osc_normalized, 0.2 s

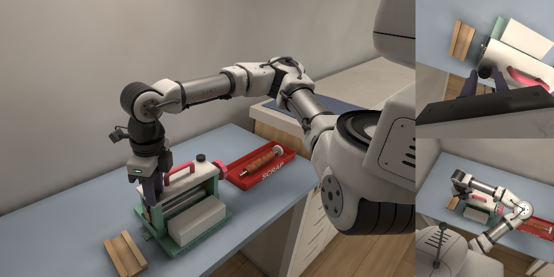R 595 158 151, -1 0 -100, 59 -81 0, 34. Base. Camera 182 360 555, 65 -57 -50, -66 -75 0

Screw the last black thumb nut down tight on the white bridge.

[0.000, 0.000, 0.000, 0.000, 0.000, 0.692, 0.39, 0.000, 0.000, 0.000]
